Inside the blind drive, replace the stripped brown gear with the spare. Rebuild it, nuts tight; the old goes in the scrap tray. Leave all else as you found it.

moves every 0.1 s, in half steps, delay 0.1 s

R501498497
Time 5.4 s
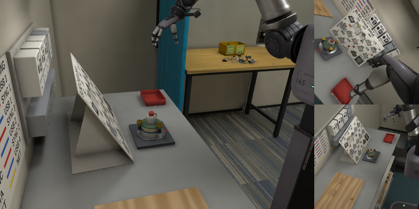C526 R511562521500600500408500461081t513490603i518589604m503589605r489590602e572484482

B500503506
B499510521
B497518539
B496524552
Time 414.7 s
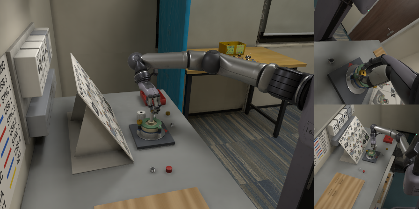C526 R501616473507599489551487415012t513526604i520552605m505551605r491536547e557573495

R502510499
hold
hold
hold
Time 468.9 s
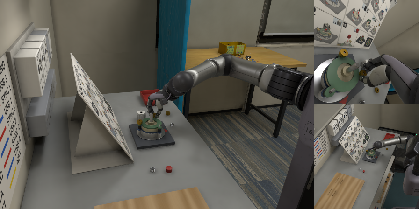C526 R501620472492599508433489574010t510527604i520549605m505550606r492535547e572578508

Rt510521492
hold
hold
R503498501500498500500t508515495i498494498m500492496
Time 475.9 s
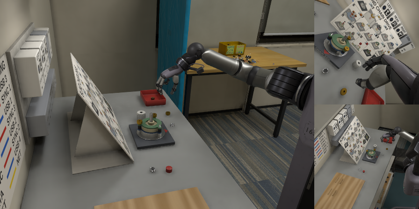C526 R514608500489599496406488469034t513516605i520562606m505562605r492534556e609594516

R511570526501412502500e457514495
R506574512501424502500
R501566502501440502500
R500548500500458500500
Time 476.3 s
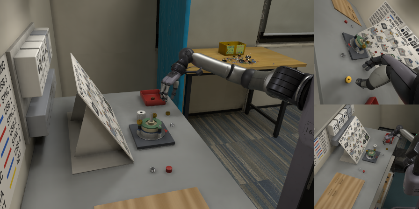C526 R517619506492599490434487426034t513516605i520562606m505562605r492534556e603596515

R501528497502476499500
hold
hold
hold
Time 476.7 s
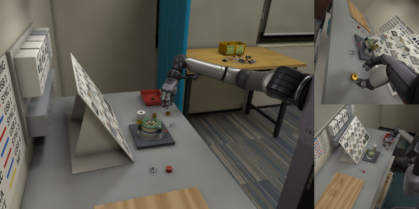C526 R517625506494599489450487414034t513516605i520562606m505562605r492534556e599596514

hold
R499514498
R501530497
R501538497
R501536497
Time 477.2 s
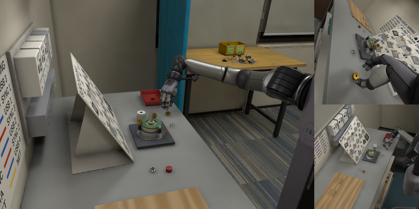C526 R517628506494599489450488414034t513516605i520562606m505562605r492534556e599597514

R501530497
R501524497
R499514498
R499506498
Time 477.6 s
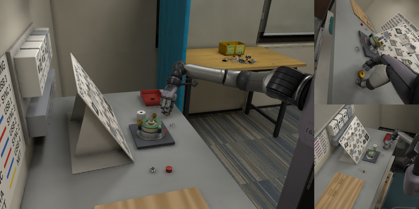C526 R517633506494599489450487414034t513516605i520562606m505562605r492534556e600598514

hold
hold
Rt500505500i500493500m500495500
hold
Ri500493500m500495500
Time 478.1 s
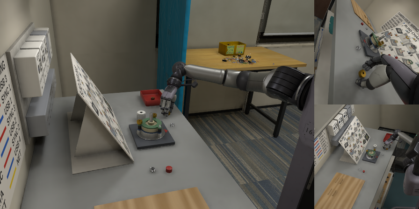C526 R517634506494599489450488414032t513516605i520561606m505561605r492534556e600598514

Rt500505500i500493500m500495500
Rt500505500i500493500m500495500
Rt500505500i500493500m500495500
Rt500505500i500493500m500495500
